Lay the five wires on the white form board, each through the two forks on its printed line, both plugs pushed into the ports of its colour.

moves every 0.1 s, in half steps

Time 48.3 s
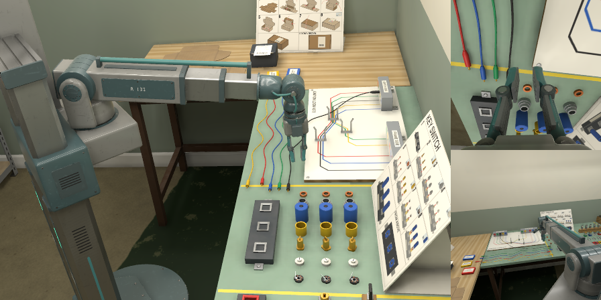C532 R526729599500600494600500499020e502669607

R440512419498530499500
R454508441499522502500
R475504467
hold
hold
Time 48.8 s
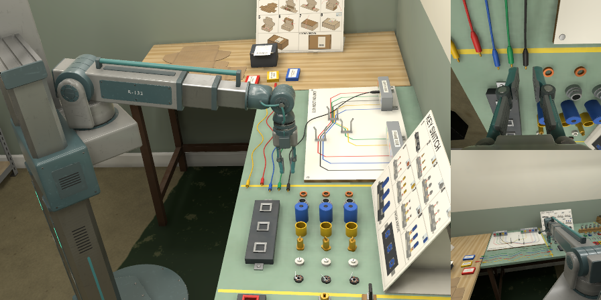C532 R518730589499600494599500487020e494670597

R500500500498500499500
hold
hold
R501520498500502500500
R503540499
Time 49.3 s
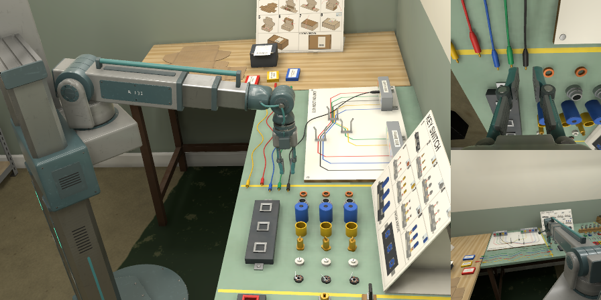C532 R518732589499600493599500486020e494671597

R503558497500504500500
R503562499500504500500
R503558499
R500548500
R500530500
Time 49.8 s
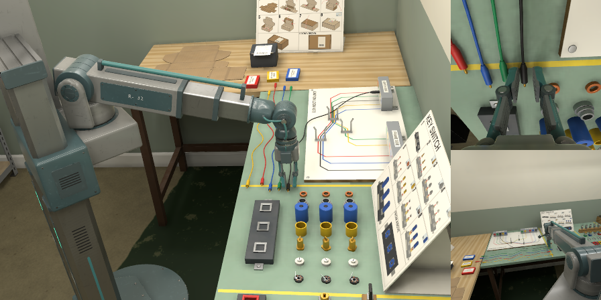C532 R518744588499600493599500484020e495681597

hold
hold
R500500500
R500500500500500500480
hold
hold
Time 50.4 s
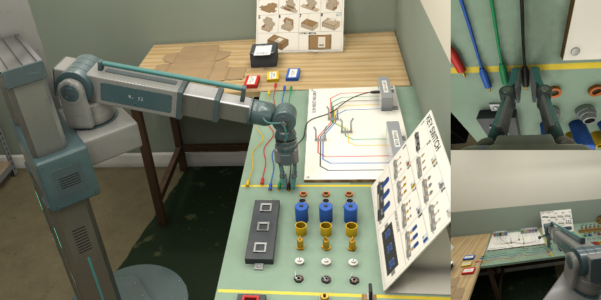C532 R518745588499600493599500484011e495683597

hold
hold
hold
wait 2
R496476505
R490450511
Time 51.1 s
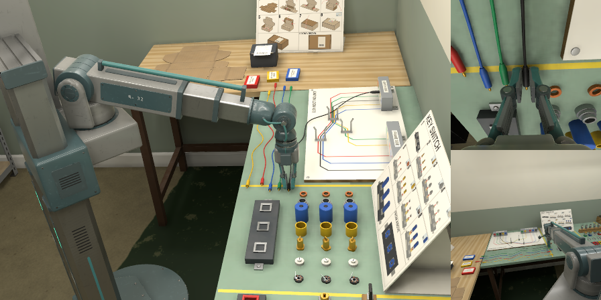C532 R518745589499600493599500484010e495682597

R475418524500498500500
R461400536
R448392548500496500500
R441392558500494500500
R438394562500494500500
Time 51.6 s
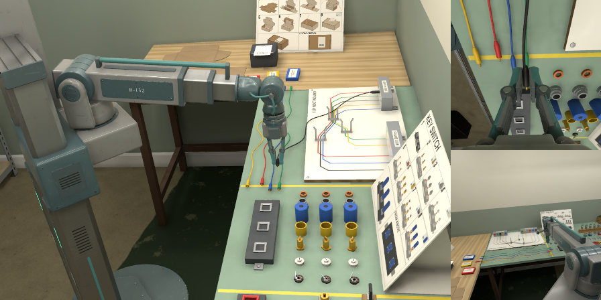C532 R510724597500600493599499486010e486664604

R435396563502494501500
R436396561502494501500
R436396561500494500500
R438394562499492502500
R440392560499492502500
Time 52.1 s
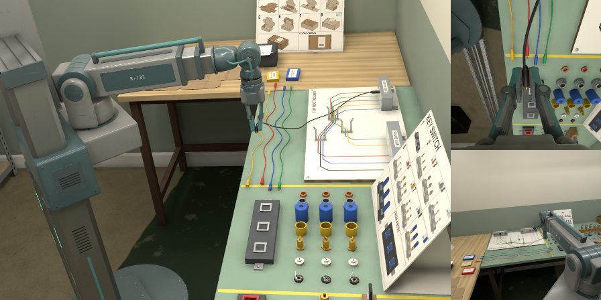C532 R496700611500600493600499491010e471645616

R446388556499492502500
R453384548499492502500
R470384532497490503500
R493388515494486504500
R526404485491486508500
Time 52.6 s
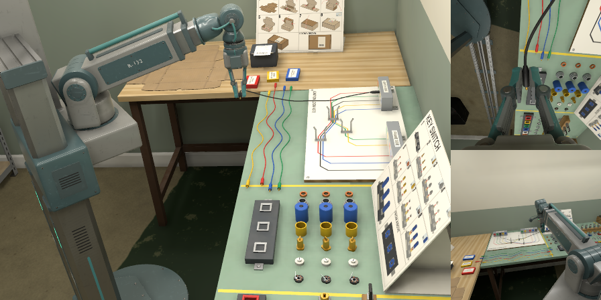C532 R488675620500600491600500499010e464625624

R555422461491484508500
R578442443489484507500
R590460439488482504500
R593490446489478501500
R597520456492472498500
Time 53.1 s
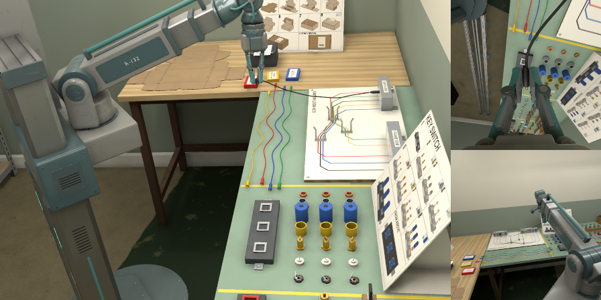C532 R503663609497599483599505512010e481615619

R602542458496468494500
R607550455497464495500
R611558457497460495500
R613564463499456496500
R610574473501456498500
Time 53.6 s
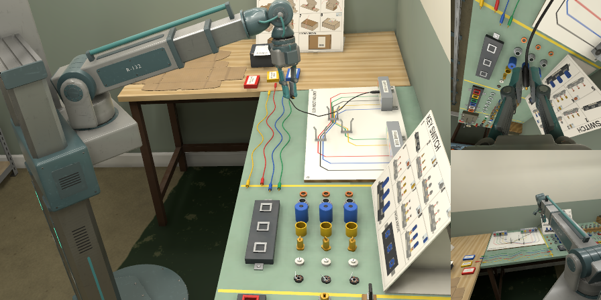C532 R527674599505598481592503539010e500624612

R607580481504454499500
R603586488506454500500
R599590493506454500500
R596592496506454502500
R594594497505454504500
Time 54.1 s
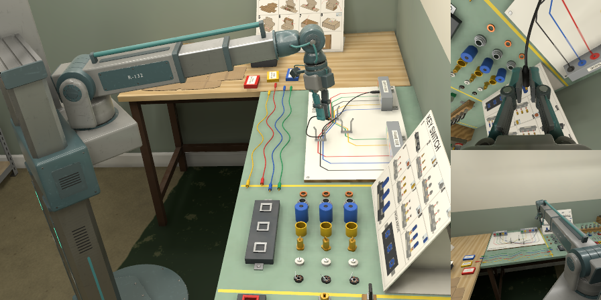C532 R550693596510599487573502568010e519639606

R593594499505454504500
R592594501505456504500
R594594502505456504500
R594596502504456506500
R592594503504456506500
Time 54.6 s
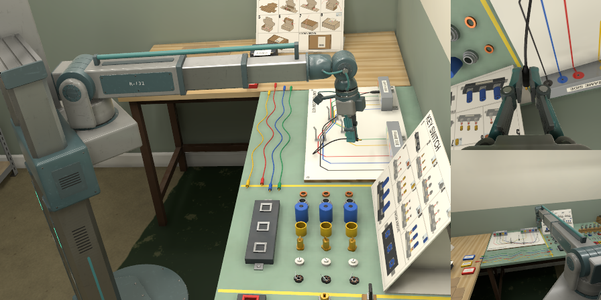C532 R570714596509599494545501589010e540657601

R588590502503456505500
R575578502503464503500
R563566502501470503500
R550552502502478501500
R539542502500484500500
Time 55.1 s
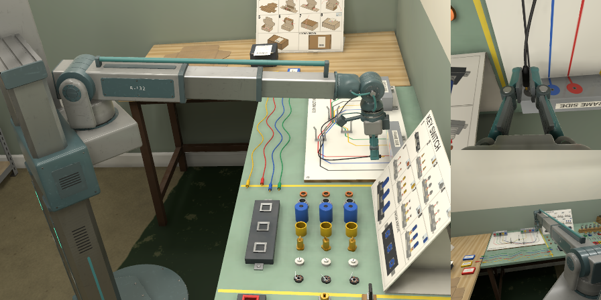C532 R587731596507600498520500598010e558672599

R525528502500490500500
hold
hold
hold
R504500499
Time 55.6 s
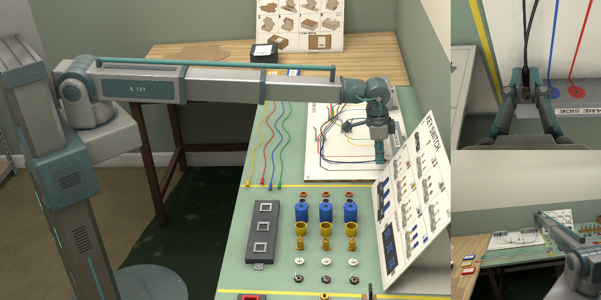C532 R590735596507600499515500599010e561675599

R511500499
R515500499
R520500498
R524498497
R527498496
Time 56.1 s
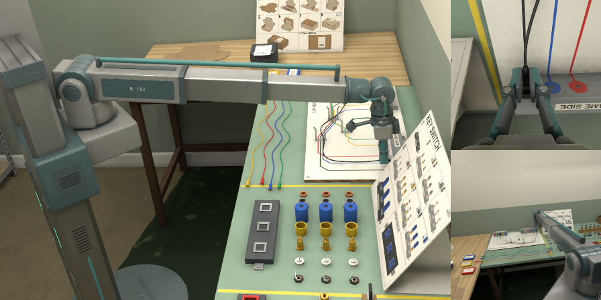C532 R593735595506600499516500599010e564675599

R529500495
R529500495
hold
hold
R513500498
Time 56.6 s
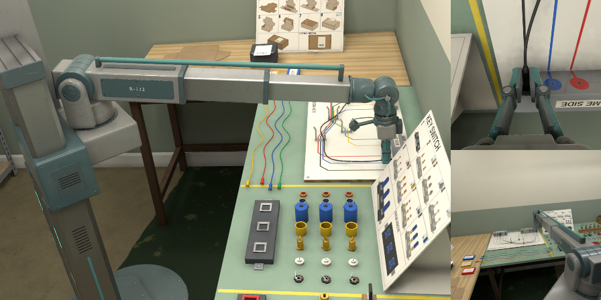C532 R594735595505600499516500599010e567675598

R504500499
R500500500
R496500499
hold
hold
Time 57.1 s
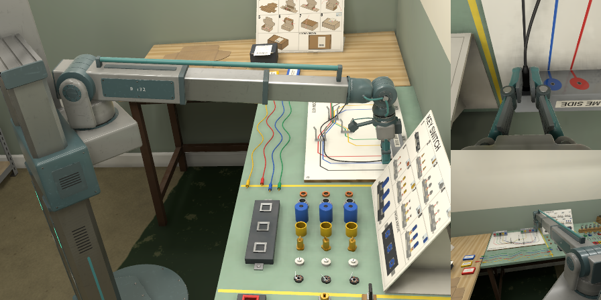C532 R594735595507600499515500599010e566675598

R496500501500500500510
R496500501500500500509
hold
hold
R498500499
hold
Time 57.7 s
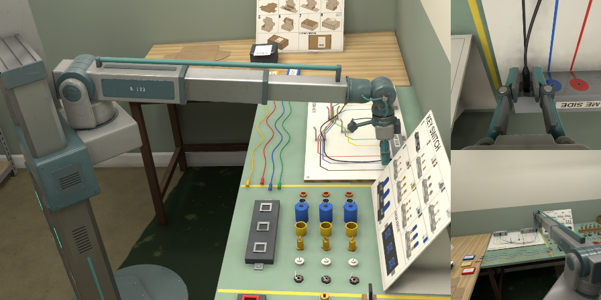C532 R594735595507600499515500599019e565675599

hold
hold
R499478502
R493458508500498500500
R475448532499488502500
R453454560499476502500
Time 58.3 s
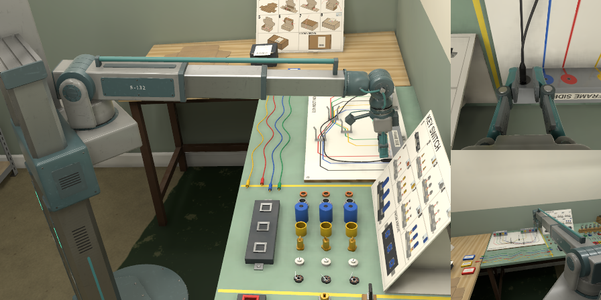C532 R591728598507600499512500599019e564670600

R435466582499466502500
R426472591501462503500
R423478595501460504500
R424480597501460504500
R424482597499462504500
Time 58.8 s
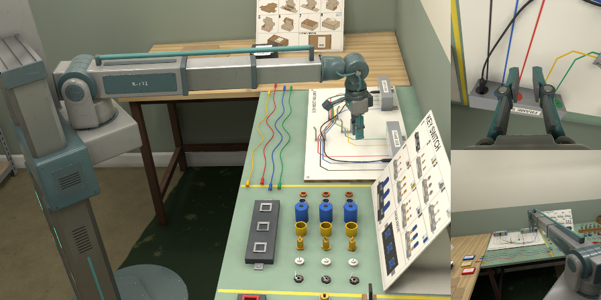C532 R576722619505600501482500598019e550664617

R424482597499462502500
R424482595499462502500
R428484590499464504500
R443486572499470504500
R457490553499478502500
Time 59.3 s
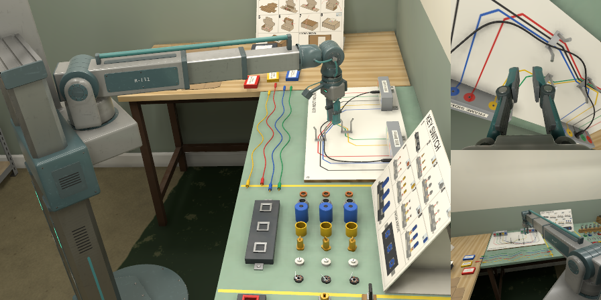C532 R561719638503600500457501590019e535661635

R475494530
R489496513502494501500
hold
hold
hold
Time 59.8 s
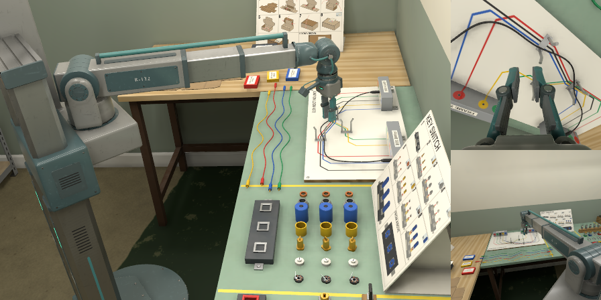C532 R559718641502600501453500588019e533660638

R495502522500496500500
R490506549500490500500
R483508585501480498500
R479510609501474496500
R474512624503470497500
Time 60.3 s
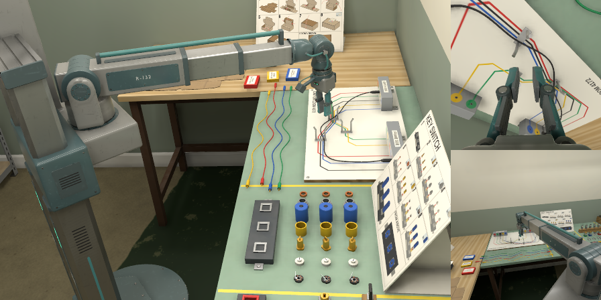C532 R556720656503600502443500582019e530661648

R474512630503470497500
R473514632503470497500
R473514632503470497500
R473514632503470499500
R473514632504468499500
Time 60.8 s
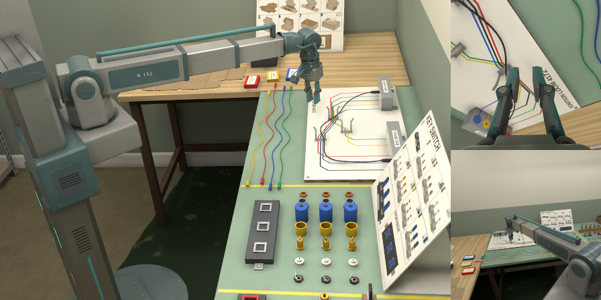C532 R551723686505600504426500567019e525664672

R473514632504468499500
R473514632505468497500
R473514634505470497500
R473514634505470497500
R473514632504470499500
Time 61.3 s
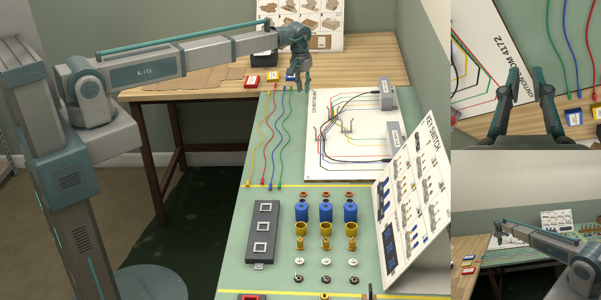C532 R545726716505600509412500547019e521667697

R473514632503470499500
R473516632504470499500
R473516632504468499500
R474516630504468499500
R475514627504470499500
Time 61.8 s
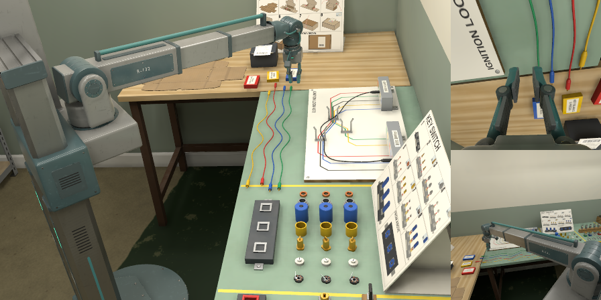C532 R540729745503599512403500525019e519670721

R480512607504476499500
R485508579503482499500
R492504544502490501500
R496502520
hold
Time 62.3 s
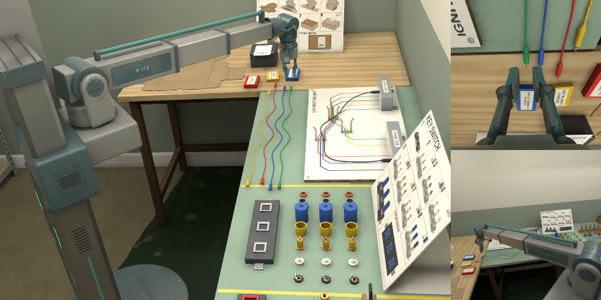C532 R538731758502599513401500514019e518672735

hold
hold
R500518500
R501538498501502498500
R501556498
R500560500501502498500
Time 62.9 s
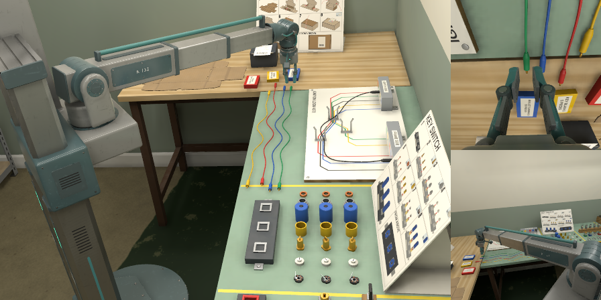C532 R538737758502599514401500515019e517676735

R500558500
R500548500
R500530500
hold
hold
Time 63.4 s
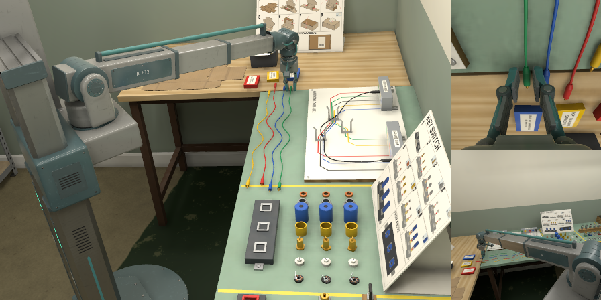C532 R538745758502599514401500516019e517685735

R500500500500500500481
hold
hold
hold
hold
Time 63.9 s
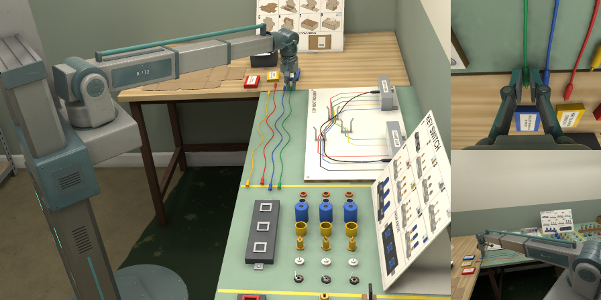C532 R538745758502599514401500516010e517685735

hold
hold
hold
R505476497
R510450495500504500500
R528432486500514500500
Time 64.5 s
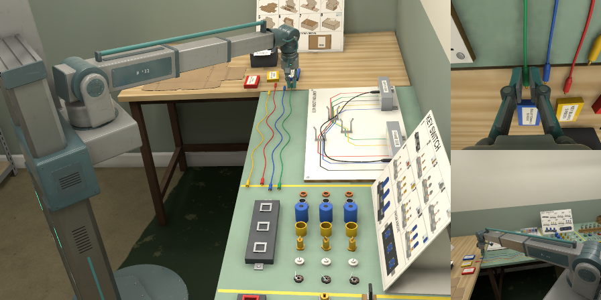C532 R539740758503599514401500517010e518681735

R546432475499524502500
R562450470501534503500
R568474466501542503500
R568490466502546501500
R568496466500546500500
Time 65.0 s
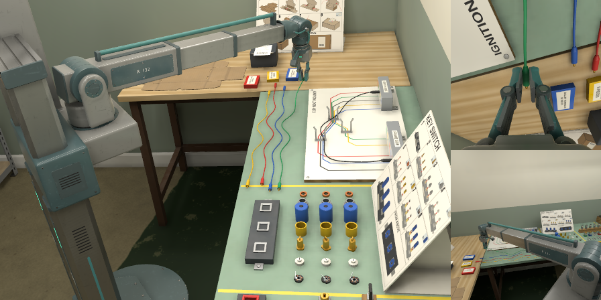C532 R552732750505599514410499544010e528673729

R568496466500546500500
R571496464500546500500
R571498464500546500500
R569498464502546501500
R568500466502544501500
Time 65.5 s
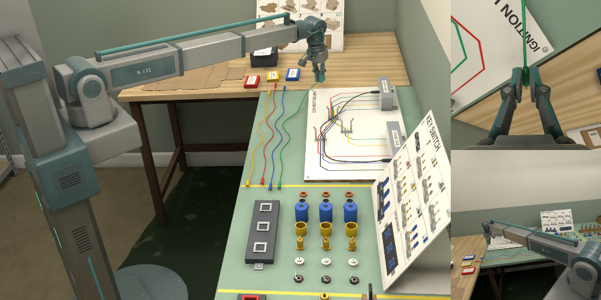C532 R568731742509599512431498573010e540672723

R568500466502544501500
R568502466502546501500
R568502466502546501500
R568502466502546501500
R569504464500546500500
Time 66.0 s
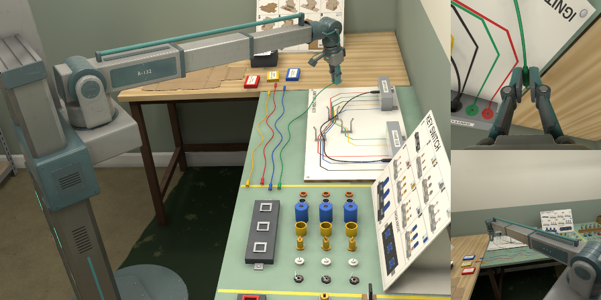C532 R583731734512599509460496592010e553673718

R568506466502546501500
R568506466502546501500
R568506466502546501500
R568506466502544501500
R568506466500544500500
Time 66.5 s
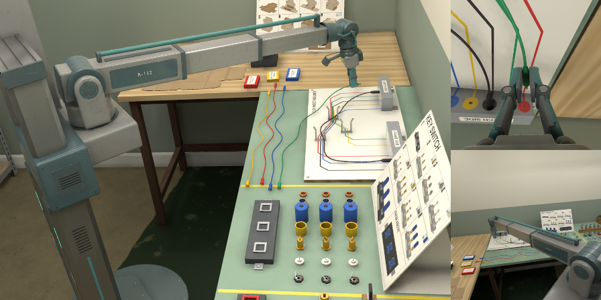C532 R598733726514599506494495600010e566674713

R568506466500542500500
R562508470500534500500
R552508475500524500500
R533506483500514500500
R515502492
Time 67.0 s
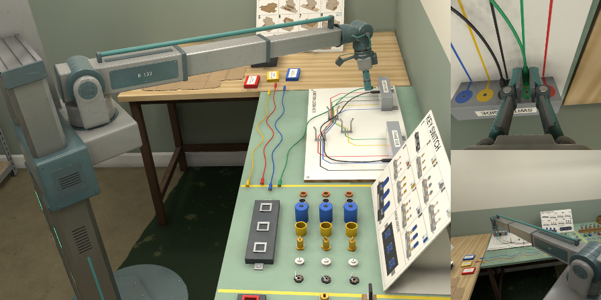C532 R609734720515599503516495599010e578675709

hold
hold
R506502500
R513502500
R518502497
R521500499
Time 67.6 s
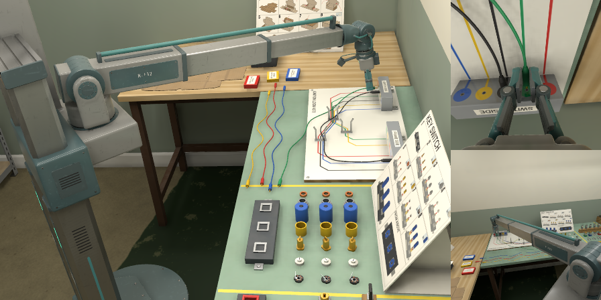C532 R611735720515599503516495599010e580676709

R524500497
R527500496
R528500497
R528500497
R521500499
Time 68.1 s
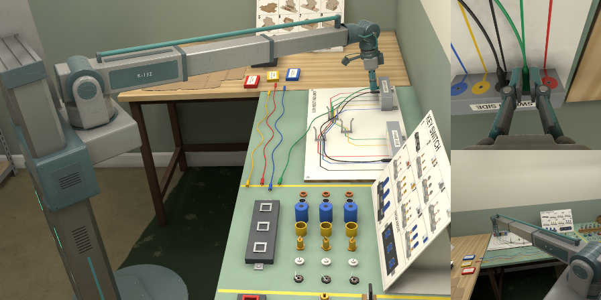C532 R614735720513599503516495599010e584676709

R521500499
hold
R502502501500500500500
hold
hold
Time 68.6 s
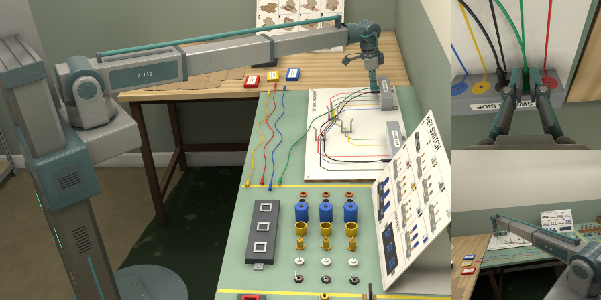C532 R614735720512599503516495599010e584676709

hold
hold
R501502498
R499502497
hold
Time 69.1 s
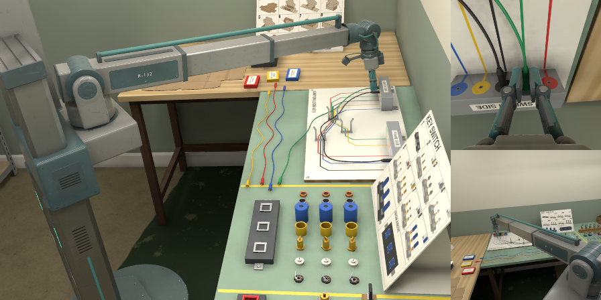C532 R614735720513599503516495599010e584676709

hold
R498502499499500502510
R498502499499500502509
hold
hold
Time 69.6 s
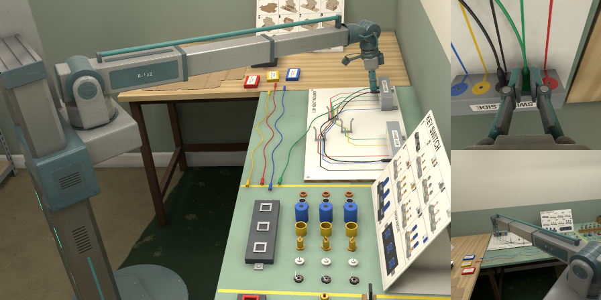C532 R614735720512599503516495599015e584676709

hold
R500500500
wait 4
R499500502
hold
hold
R497478497500502500500
R491456489500504500500
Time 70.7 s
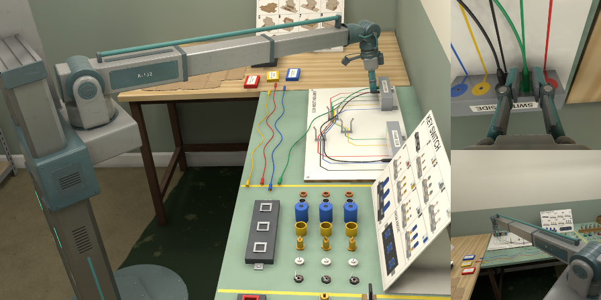C532 R614734720512599503516496599019e584675709

R469446460500514500500
R445456431500526500500
R427468409500536500500
R419476400499540502500
R416482397499540502500
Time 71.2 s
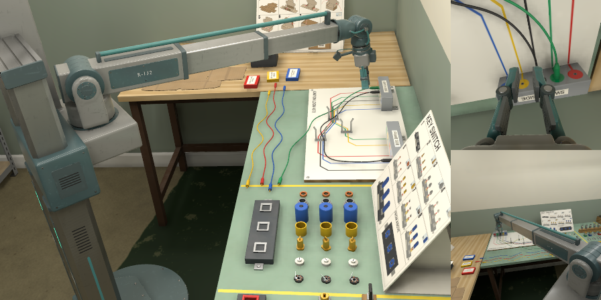C532 R602725706512599500535495594019e572667696

R415484399499540502500
R416484397499542502500
R416484397499542502500
R416486397499542502500
R416488397499540502500
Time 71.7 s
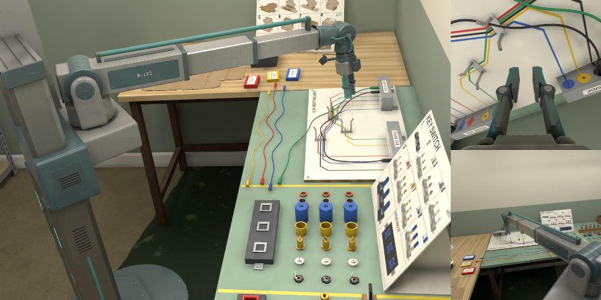C532 R583721683510599497562496578019e553663677

R416490397499540502500
R416494397499540504500
R416498397499542504500
R416502397499542502500
R416504397499542502500
